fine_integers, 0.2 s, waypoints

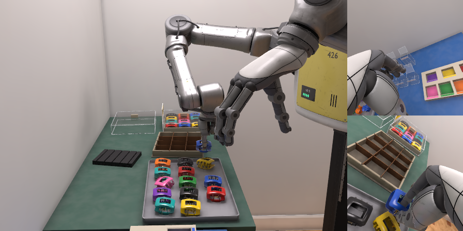R 380 -276 93, 2 2 -100, -41 -91 -3, 1, tips 17 38 134, 18 62 135, 7 49 68, -11 46 60. L 567 319 365, 0 0 -100, -100 0 0, 104, tips 9 10 133, 25 -112 135, 7 -113 135, -11 -113 131. Base. Camera 887 803 566, -32 -90 -29, -94 35 -2
38031,-27640,9336,-30448,6522,-213,77,1655,3825,13380,1812,6181,13531,702,4863,6788,-1067,4636,6011,56710,31870,36476,22184,-22190,6,10370,877,991,13309,2491,-11246,13485,653,-11257,13531,-1134,-11320,13130,0,0,0

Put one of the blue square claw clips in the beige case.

36293,-34190,9287,-30454,6524,-201,0,1743,4846,13075,1852,5300,13205,700,4868,6785,-1065,4639,6003,56692,31837,36491,22200,-22199,-15,10370,877,991,13309,2492,-11246,13485,653,-11257,13531,-1134,-11320,13130,3,5,2
